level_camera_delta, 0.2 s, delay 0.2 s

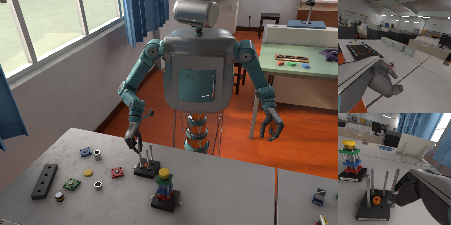R -179 867 990, 33 88 -33, -65 -4 -76, 0, tips 15 37 124, 16 55 125, 7 44 63. L 401 751 923, -55 62 -56, -71 0 70, 11, tips 15 -28 124, 15 -66 125, 6 -44 74. Base. Camera 1770, -2 55 84, 100 4 0

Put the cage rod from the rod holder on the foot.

R521517496500496500501t501510496i502491496m500500500 L500500500500500500501t500500500i500500500m500500500 B500500500
